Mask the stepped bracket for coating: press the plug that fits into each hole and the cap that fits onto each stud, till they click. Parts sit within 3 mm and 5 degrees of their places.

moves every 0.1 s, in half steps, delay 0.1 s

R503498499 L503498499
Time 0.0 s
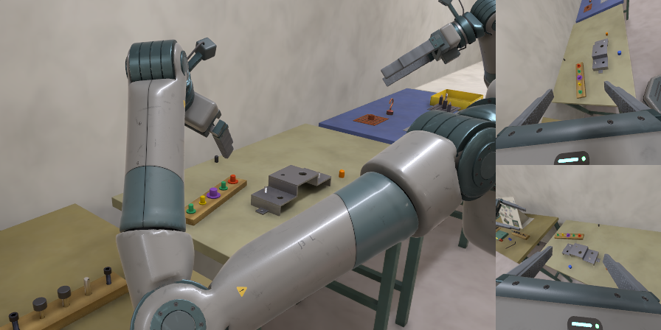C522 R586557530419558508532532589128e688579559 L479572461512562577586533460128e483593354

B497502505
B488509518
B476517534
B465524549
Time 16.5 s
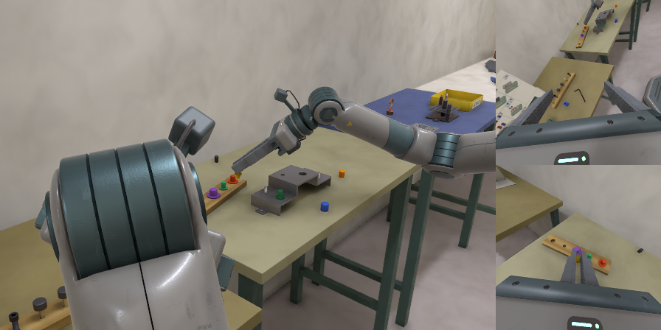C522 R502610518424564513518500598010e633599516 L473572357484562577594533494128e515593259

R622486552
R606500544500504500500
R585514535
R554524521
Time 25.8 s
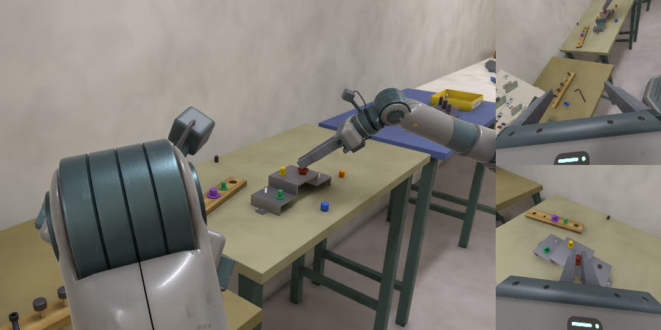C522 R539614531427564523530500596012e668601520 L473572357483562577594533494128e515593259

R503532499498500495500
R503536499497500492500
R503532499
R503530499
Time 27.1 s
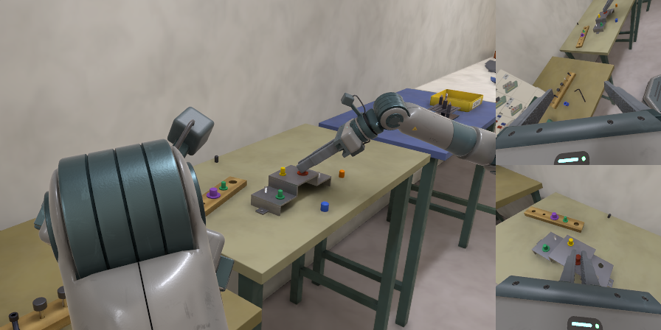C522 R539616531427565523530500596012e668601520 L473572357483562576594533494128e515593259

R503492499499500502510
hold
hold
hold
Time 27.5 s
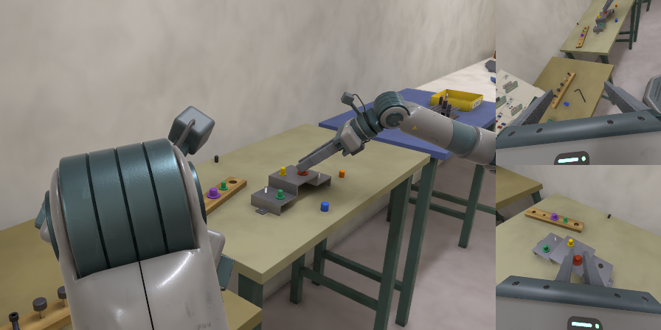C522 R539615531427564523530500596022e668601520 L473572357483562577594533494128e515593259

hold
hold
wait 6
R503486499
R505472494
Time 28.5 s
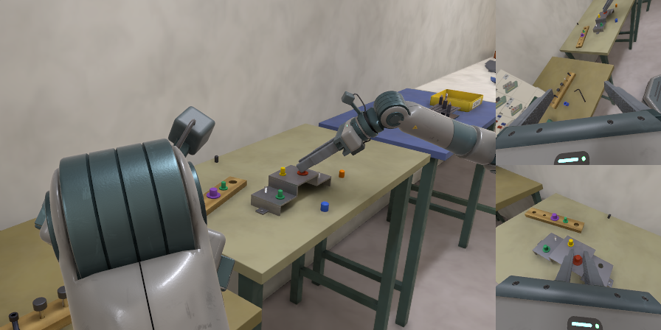C522 R539615531427564522530500596022e668601520 L473572357483562577594533494128e515593259

R519464472501502498500
R538466443499504497519e508484506
R557482417498508495500
R568500404499508493500
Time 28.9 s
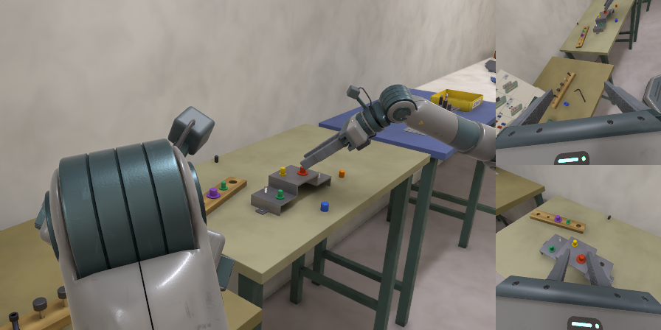C522 R543610523428565524532500595041e669599521 L473572357484562577594533494128e515593259

R564528407497510492500
R554552418497508494500
R533566441497508494500
R516568465
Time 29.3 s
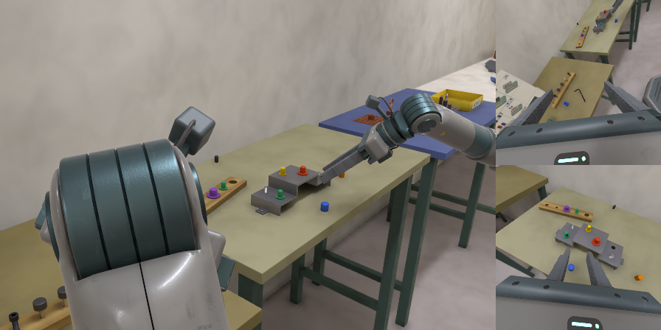C522 R552617509432568527536500593041e672603519 L473572357483562577594533494128e515593259

R506556485497504496500
R502540496499502497500
R500522500
hold
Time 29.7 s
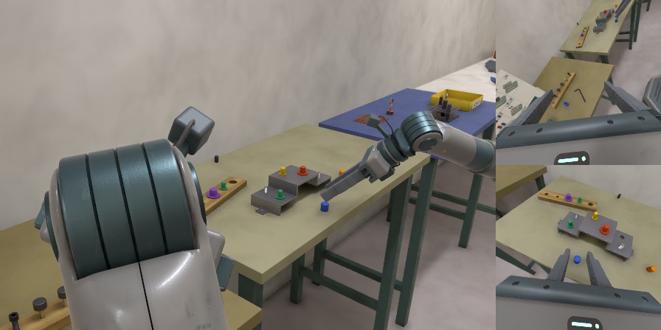C522 R553624508434570527538500592041e672607516 L473572357483562577594533494128e515593259

hold
hold
hold
R497510501
R494524503
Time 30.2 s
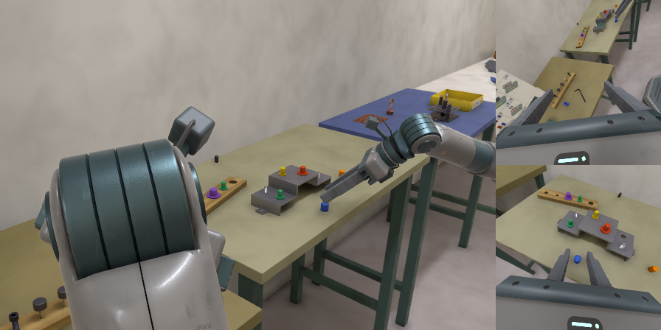C522 R552625508434570527538500592041e672608516 L473572357483562577594533494128e515593259

R494532503
R494532503
R496524503
R499514502
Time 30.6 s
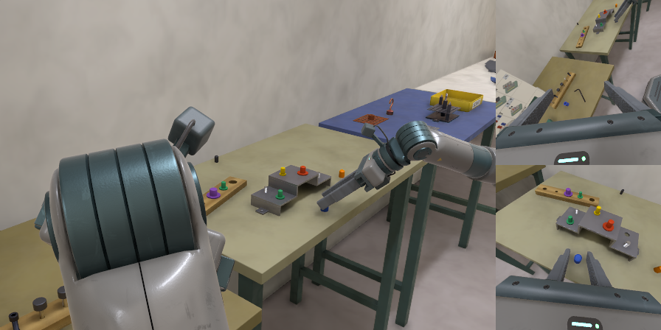C522 R551630508434570527538500593041e672610515 L473572357483562577594533494128e515593259

hold
hold
hold
R503498499500500500460
hold
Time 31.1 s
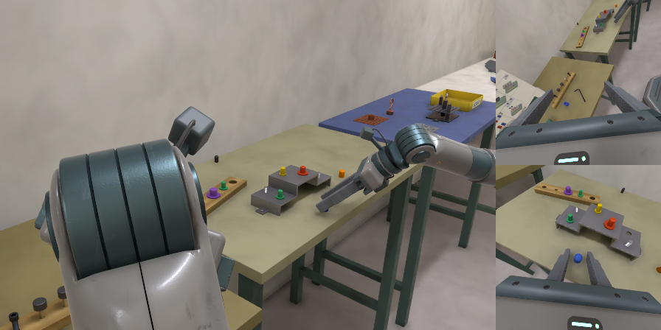C522 R551631508434570527538500593041e672611514 L473572357483562577594533494128e515593259

hold
hold
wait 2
R502486501e496488507
R504468502
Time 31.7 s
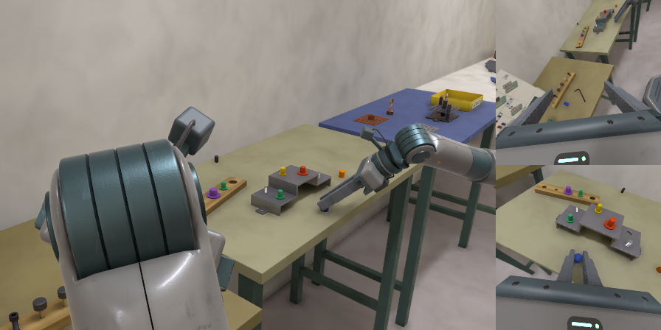C522 R551631508434570527538500593019e672610515 L473572357483562577594533494128e515593259

R502438510500504500500
R502414522500508500500
R502406544500512500500
R503412569500514500500
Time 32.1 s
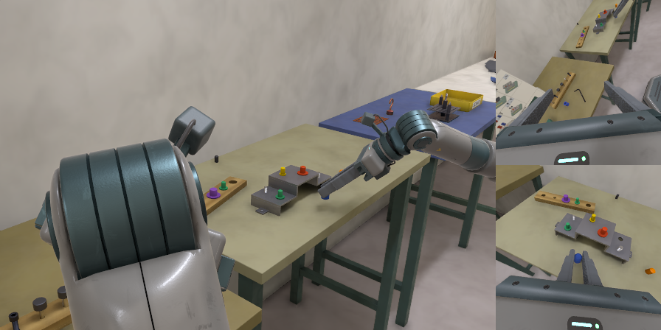C522 R551619511435570530541500591019e669605518 L473572357483562577594533494128e515593259

R504436597500514500500
R505460613500514500500
R504486619501514503500
R505506613501514503500
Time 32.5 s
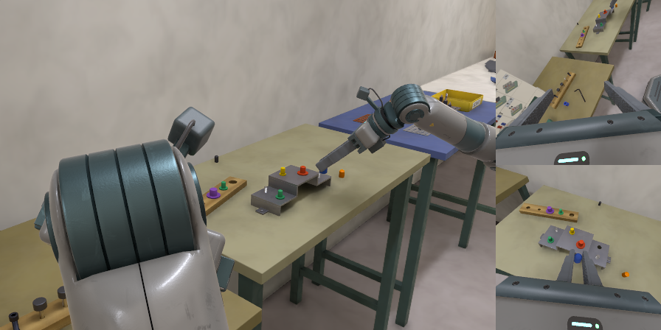C522 R551611528437570534548500588019e669599521 L473572357483562577594533494128e515593259

R504524592502512501500
R504534567502510501500
R502534539
R503528520
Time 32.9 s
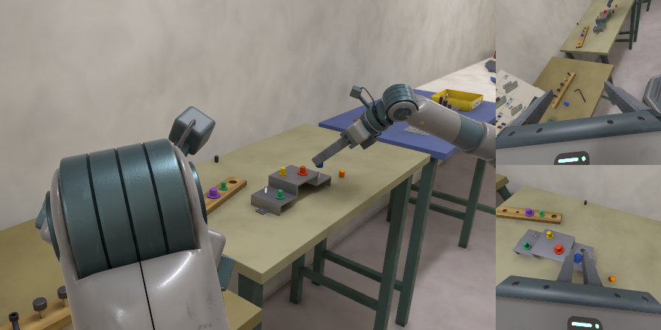C522 R551616541439570538553500585019e671599520 L473572357483562577594533494128e515593259

R503516508
R502508501500500500500
hold
hold
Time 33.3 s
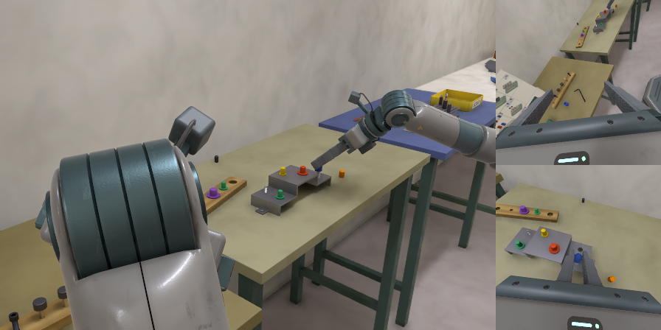C522 R551618542439569539553500584019e672600520 L473572357483562577594533494128e515593259

R503498499
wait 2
R503502499
R503508499
R503514499
R502518501
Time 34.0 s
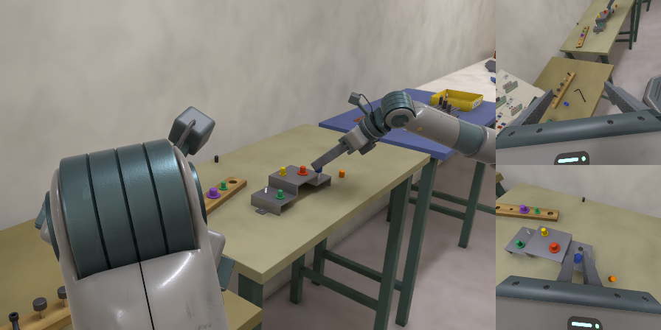C522 R551619542439570538553500585019e672601520 L473572357483562577594533494128e515593259

R502522501e504504497
R503524499498500499500
R503524499
R503522499497500496500
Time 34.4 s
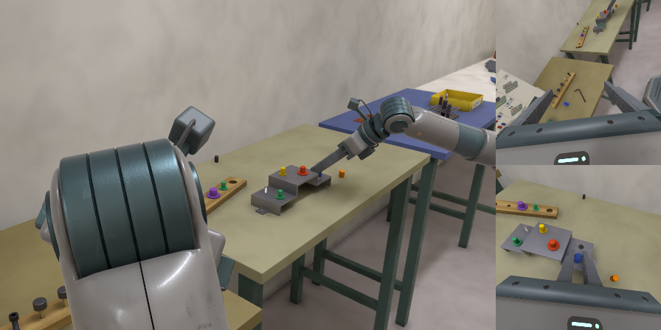C522 R551624542439570538553500585019e673602519 L473572357483562577594533494128e515593259

R503524499497500496500
R503526499
hold
hold
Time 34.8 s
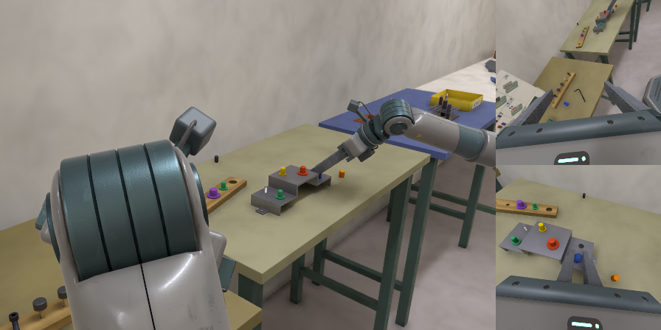C522 R551624542439569539553500585019e673602519 L473572356483562577594533494128e515593259

hold
R503516499497500496500
R503506499498500499500
R503498499
R503494499500500500500
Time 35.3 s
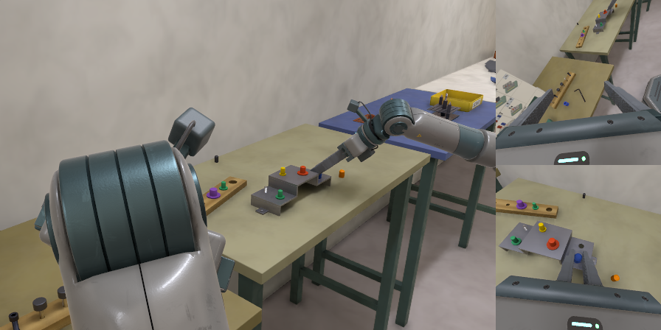C522 R551624542439570538553500585019e673602519 L473572357484562577594533494128e515593259

hold
hold
hold
hold
R503492499500500500510
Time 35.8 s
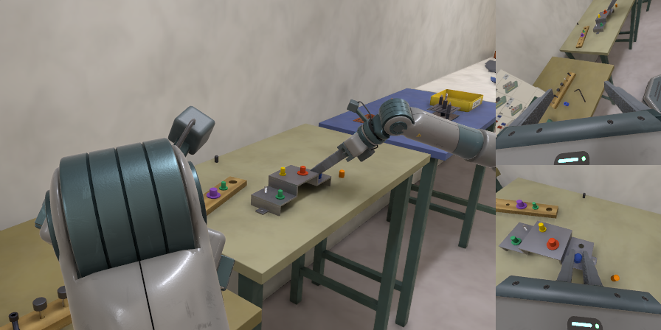C522 R551624542440570538553500585019e673602519 L473572357483562576594533494128e515593259

R503492499500500500509
hold
hold
hold
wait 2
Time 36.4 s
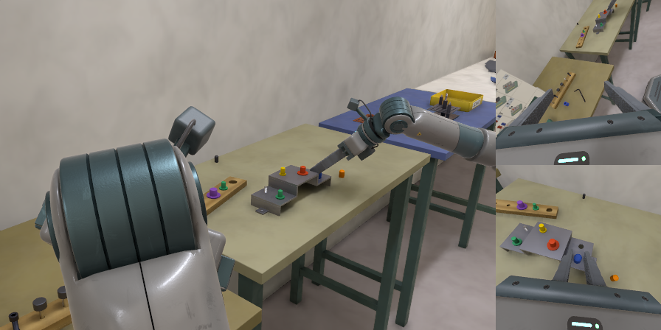C522 R551623542440570538553500585028e673602519 L473572357483562577594533494128e515593259

R503484499
R506470501
R526452516
R549446532500500500509
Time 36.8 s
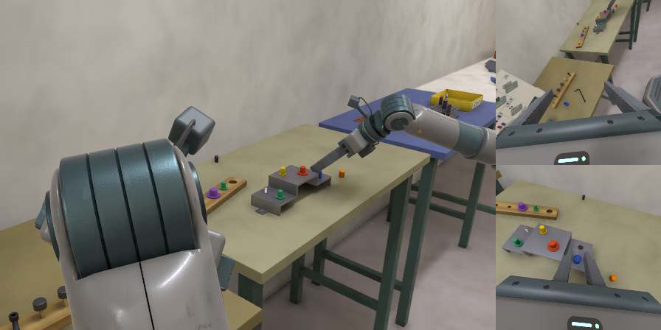C522 R552619543440570538553500585028e673600520 L473572357483562577594533494128e515593259

R577456551
R594476562
R597502568499500502500
R591522567
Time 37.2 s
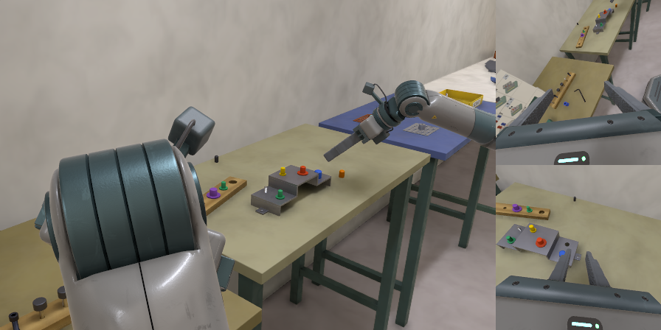C522 R566615552440570538554500584037e687593520 L473572357484562577594533494128e515593259

R566542555
R539552538
R516548522
R505536512
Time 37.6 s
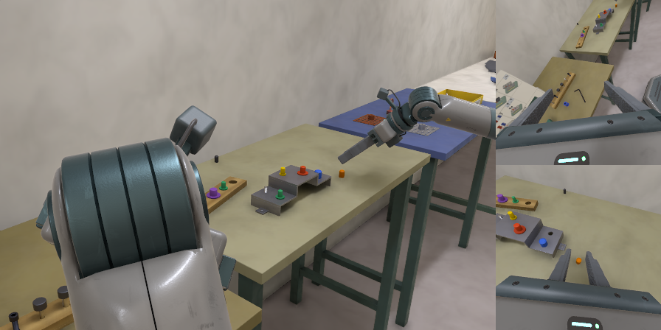C522 R574622559439570538553500585037e697591518 L473572357483562577594533494128e515593259

hold
R500508500e497500501
hold
hold
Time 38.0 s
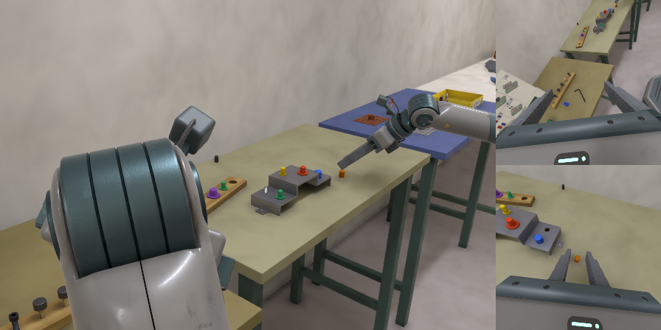C522 R574625560439570538553500585037e697592518 L473572357483562577594533494128e515593259

hold
hold
R497512501
R493524505
R491534504
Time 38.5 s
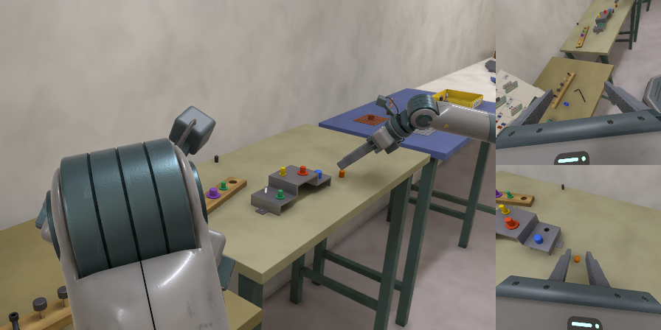C522 R573626560439570538553500584037e696592518 L473572357483562577594533494128e515593259

R493532505
R496524503
hold
hold
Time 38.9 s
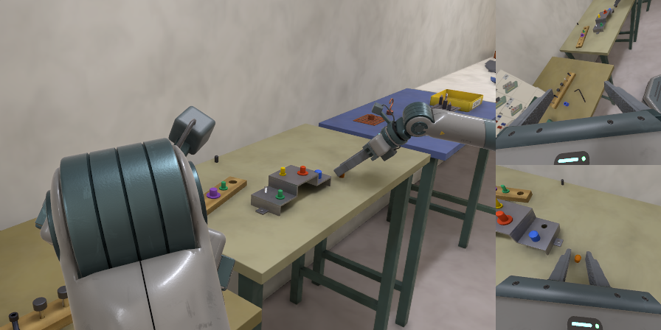C522 R572631561439570538553500584037e695595517 L473572357483562576594533494128e515593259

hold
R503500499500500500463
hold
hold
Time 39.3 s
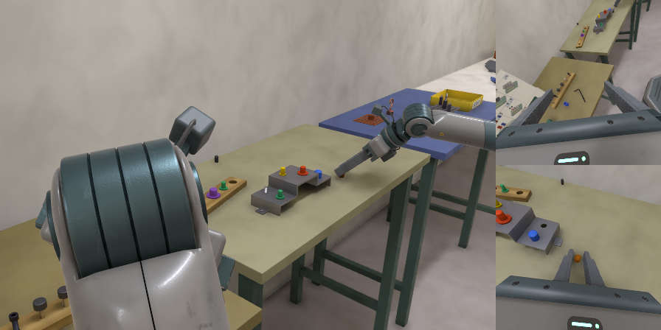C522 R572631561439570538553500584015e695595517 L473572357483562577594533494128e515593259

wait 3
R501482498
R499462497
R490426493
R481398484500498500500
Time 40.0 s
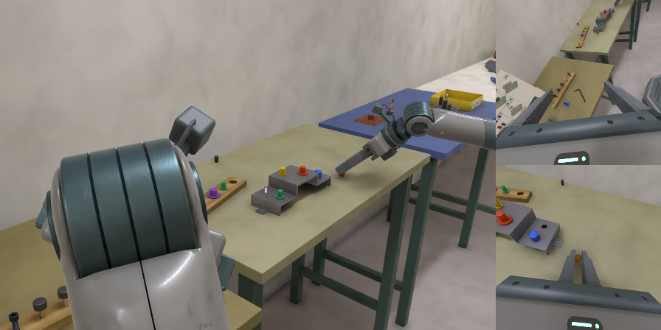C522 R572628561439570538554500584015e695593518 L473572357483562576594533494128e515593259

R461386466500496500500
R440392451
R419414435500496500500
R404436425500496500500
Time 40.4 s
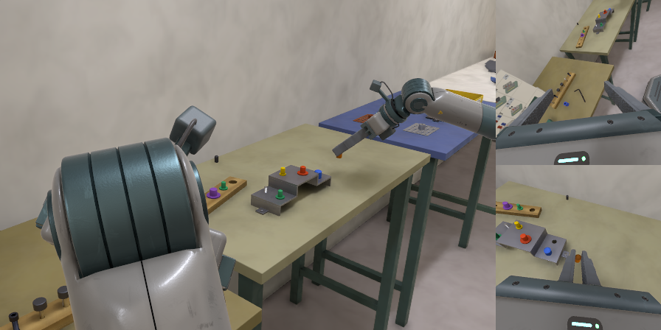C522 R566613557439570537552500585015e688591521 L473572357483562576594533494128e515593259

R394460418500494500500e379514512
R389476413e374516504
R389488411502494501500
R389496411
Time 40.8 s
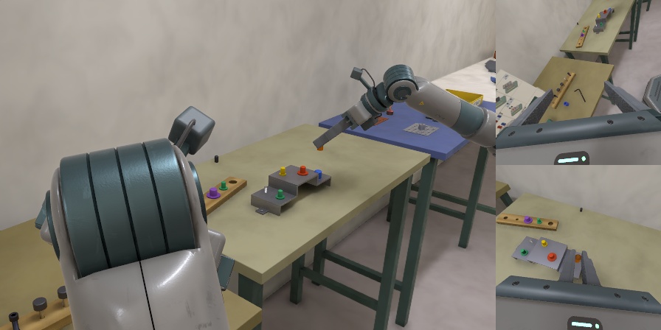C522 R547604543438570536550500587015e663593523 L473572357483562576594533494128e515593259

R388502413499496502500
R388510413499496502500
R392524417499496502500
R401538422500496500500
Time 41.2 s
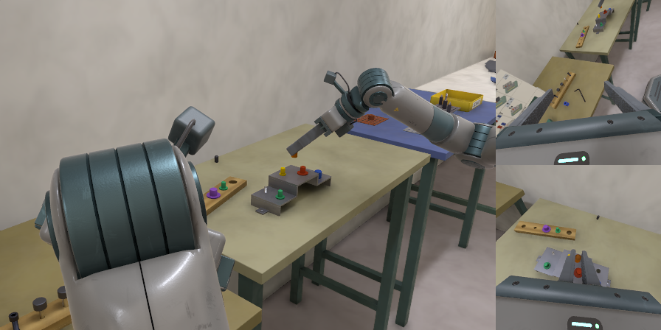C522 R528605528437570534548500588015e642597520 L473572357483562576594533494128e515593259

R424552438500496500500
R449560455
R474554475
R490542488
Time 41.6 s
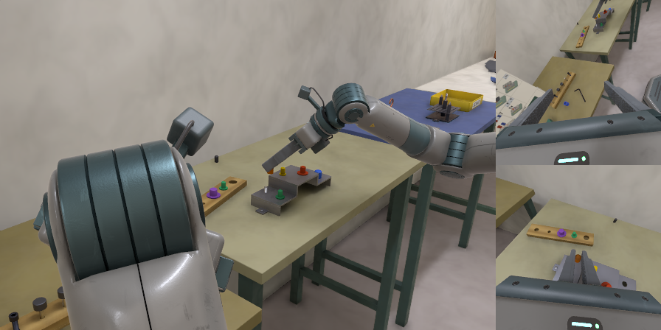C522 R515614519437570533546500589015e633603515 L473572357484562576594533494128e515593259

R499522497
hold
hold
R502500501
